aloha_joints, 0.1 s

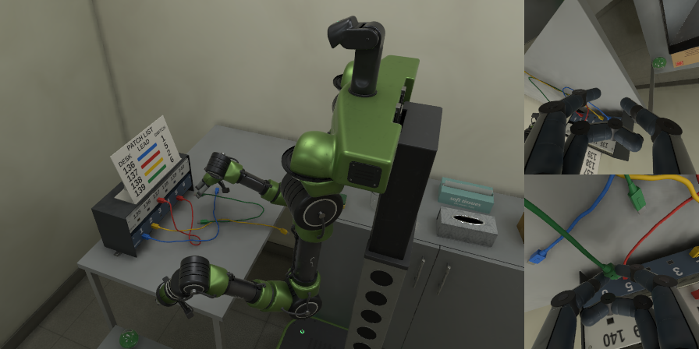R joints -21 14 107 -43 -105 -65, 613 -111 994, 58 9 -81, 11 98 19, 0, tips 0 -11 146, 12 12 143, -12 -22 97. L joints 38 -5 135 17 -92 -140, 431 344 1019, 35 -50 -79, 57 78 -24, 5, tips 0 21 146, 12 -23 146, -12 22 97. Torso joints 658. Base. Camera -89 918 1998, 31 -74 -60, -92 -39 0
[0.662, -0.089, 2.357, 0.305, -1.614, -2.452, 0.04, 0.000, 0.021, 0.146, 0.012, -0.023, 0.146, -0.012, 0.022, 0.097, -0.367, 0.243, 1.872, -0.744, -1.831, -1.126, 0.00, 0.000, -0.011, 0.146, 0.012, 0.012, 0.143, -0.012, -0.022, 0.097, 0.658, 0.000, 0.000, 0.000]

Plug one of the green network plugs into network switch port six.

[0.662, -0.090, 2.357, 0.305, -1.614, -2.452, 0.04, 0.000, 0.021, 0.146, 0.012, -0.024, 0.146, -0.012, 0.022, 0.098, -0.339, 0.322, 1.725, -0.786, -1.933, -0.914, 0.00, 0.000, 0.006, 0.138, 0.012, -0.009, 0.131, -0.012, -0.021, 0.097, 0.658, 0.000, 0.000, 0.000]
